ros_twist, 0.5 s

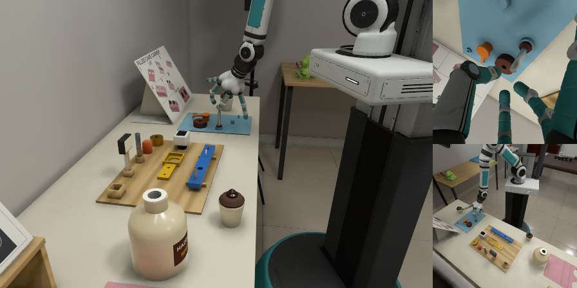R 386 -377 120, 35 -40 -85, 75 66 0, 28, tips 0 -22 147, 112 -36 129, 13 18 146, -13 17 146, -111 -36 131. Base. Camera 643 821 519, -18 -88 -43, -98 20 1

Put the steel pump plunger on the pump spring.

twist: {linear: {x: -0.001, y: 0.003, z: -0.025}, angular: {x: 0.00, y: 0.00, z: 0.00}}
gripper: {position: 0.023}
thumb: {thumb_x: 0.000, thumb_y: 0.005, thumb_z: 0.000}
index: {index_x: 0.000, index_y: 0.000, index_z: 0.000}
middle: {middle_x: -0.003, middle_y: -0.001, middle_z: 0.001}
ring: {ring_x: 0.002, ring_y: -0.002, ring_z: 0.000}
little: {little_x: 0.000, little_y: 0.000, little_z: 0.000}
cmd_vel: {linear: {x: 0.000, y: 0.000}, angular: {z: 0.000}}
